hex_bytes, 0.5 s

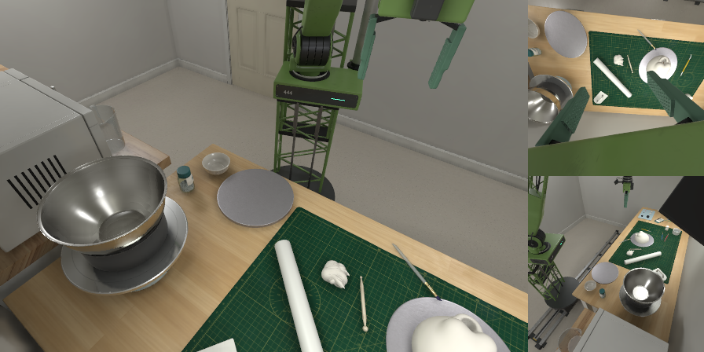R 218 211 457, 0 100 0, 97 0 -26, 100. Camera 742, 1 69 72, 100 -1 0

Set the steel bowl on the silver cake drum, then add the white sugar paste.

5E4383A4989180885C341
